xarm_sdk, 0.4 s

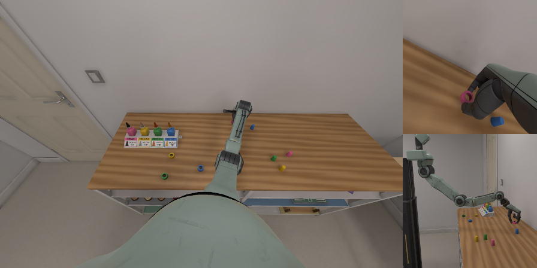R 834 -179 54, 1 0 -100, 99 -17 1, 17, tips 19 31 148, 20 80 150, 8 54 76, -13 51 68. Base. Head 5 50. Camera 107 6 758, 64 5 -77, 8 -100 0
arm.set_servo_cartesian([834.3, -179.2, 54.2, 179.6, -0.1, 80.3])
arm.set_gripper_position(125)
arm.move_thumb(19.5, 30.7, 148.3)
arm.move_index(20.4, 79.8, 149.8)
arm.move_middle(8.0, 53.7, 76.0)
arm.move_ring(-13.3, 51.3, 68.0)
base.move(0.0, 0.0, 0.0)
head.move(4.6, 50.4)

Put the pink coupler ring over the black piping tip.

arm.set_servo_cartesian([813.8, -88.2, 79.9, 179.7, -0.3, 92.2])
arm.set_gripper_position(11)
arm.move_thumb(20.4, 40.4, 146.3)
arm.move_index(21.6, 70.8, 147.9)
arm.move_middle(8.0, 53.6, 76.0)
arm.move_ring(-13.3, 51.1, 68.1)
base.move(0.1, 0.0, 0.0)
head.move(4.7, 50.4)
